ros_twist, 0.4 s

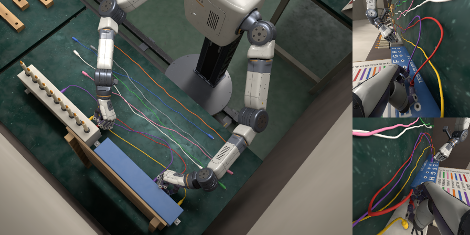R 715 -56 43, 75 -8 -66, 0 99 -12, 0, tips 19 35 105, 20 58 107, 7 43 71, -10 40 62, -21 39 56. L 728 331 48, 74 -3 -67, 5 100 0, 1, tips 19 -35 106, 20 -58 108, 7 -45 62, -10 -43 55, -22 -42 51. Base. Camera 933 434 1490, -31 -18 -93, -68 73 9

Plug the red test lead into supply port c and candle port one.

right_twist: {linear: {x: 0.003, y: -0.002, z: 0.005}, angular: {x: 0.00, y: 0.00, z: 0.00}}
right_gripper: {position: 0.000}
right_thumb: {thumb_x: -0.001, thumb_y: 0.003, thumb_z: 0.000}
right_index: {index_x: -0.001, index_y: -0.004, index_z: 0.000}
right_middle: {middle_x: 0.001, middle_y: 0.000, middle_z: -0.010}
right_ring: {ring_x: 0.000, ring_y: 0.000, ring_z: -0.007}
right_little: {little_x: -0.001, little_y: -0.001, little_z: -0.006}
left_twist: {linear: {x: 0.000, y: 0.000, z: 0.000}, angular: {x: 0.00, y: 0.00, z: 0.00}}
left_gripper: {position: 0.000}
left_thumb: {thumb_x: 0.000, thumb_y: 0.000, thumb_z: 0.000}
left_index: {index_x: 0.000, index_y: 0.000, index_z: 0.000}
left_middle: {middle_x: 0.000, middle_y: 0.000, middle_z: 0.000}
left_ring: {ring_x: 0.000, ring_y: 0.000, ring_z: 0.000}
left_little: {little_x: 0.000, little_y: 0.000, little_z: 0.000}
cmd_vel: {linear: {x: 0.000, y: 0.000}, angular: {z: 0.000}}
